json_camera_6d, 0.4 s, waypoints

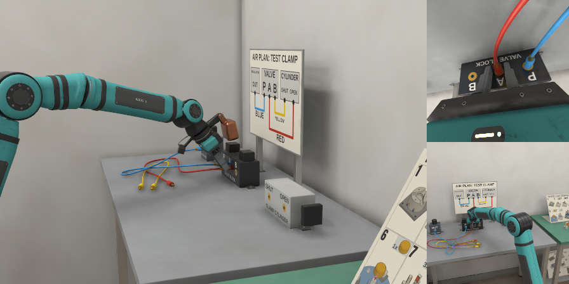R 36 81 1707, 55 77 32, -29 -18 94, 27. Camera 461, -2 -98 -19
{"arm": {"position": [0.036, 0.081, 1.707], "rotation": [-0.785, 0.606, -0.127, -0.290, -0.178, 0.940], "gripper": 0.027}}

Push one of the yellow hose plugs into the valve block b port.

{"arm": {"position": [0.034, 0.080, 1.706], "rotation": [-0.785, 0.605, -0.130, -0.293, -0.178, 0.940], "gripper": 0.032}}
